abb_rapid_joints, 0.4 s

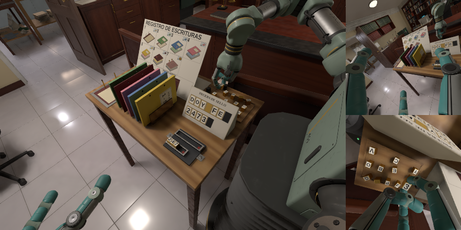R joints 117 51 -108 125 -107 96 -126, 414 -221 960, 8 4 -100, 97 -21 7, 27, tips 0 28 103, 16 9 148, -16 9 148. L joints 28 58 30 101 -89 99 -151, 433 389 1175, 54 -84 -7, -84 -54 -3, 142, tips 0 82 147, 71 -41 147, -71 -41 147. Torso joints 290. Camera 211 345 1411, 46 -51 -73, -80 -60 -8
T_ROB_R: MoveAbsJ [116.7,51.0,-107.6,124.5,-107.0,95.8,-126.2], vmax, fine, tool0;
T_ROB_R: g_MoveTo 27.1;
T_ROB_R: Set_thumb [0.0,28.3,102.5];
T_ROB_R: Set_index [16.0,8.7,148.1];
T_ROB_R: Set_middle [-15.6,9.4,147.5];
T_ROB_L: MoveAbsJ [28.1,57.6,29.8,101.4,-88.7,98.7,-151.0], vmax, fine, tool0;
T_ROB_L: g_MoveTo 142.1;
T_ROB_L: Set_thumb [0.0,82.0,146.6];
T_ROB_L: Set_index [71.1,-41.0,146.5];
T_ROB_L: Set_middle [-71.1,-41.0,146.5];
Set_torso [289.7];

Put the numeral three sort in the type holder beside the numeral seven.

T_ROB_R: MoveAbsJ [117.5,44.8,-92.9,134.1,-113.0,96.8,-61.0], vmax, fine, tool0;
T_ROB_R: g_MoveTo 12.3;
T_ROB_R: Set_thumb [0.0,28.3,103.3];
T_ROB_R: Set_index [6.9,7.4,144.9];
T_ROB_R: Set_middle [-7.2,8.9,144.4];
T_ROB_L: MoveAbsJ [28.2,57.6,29.7,101.3,-88.7,98.7,-151.1], vmax, fine, tool0;
